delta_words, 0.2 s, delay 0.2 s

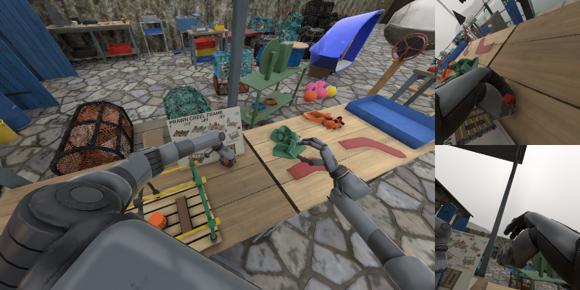R 368 487 410, -68 38 63, -4 -87 48, 47, tips 16 15 123, 26 79 125, 6 79 125, -15 79 121. L 57 723 502, 0 100 1, -99 0 16, 20, tips 17 -26 123, 25 -63 125, 6 -63 124, -14 -63 121. Base. Camera 740, 0 74 67, 100 0 0

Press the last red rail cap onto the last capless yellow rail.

R right 0 open 1t500499500i500500500m500500500r500500500 L right 0 close 5t500497500i500503500m500504500r500508500 B500500500
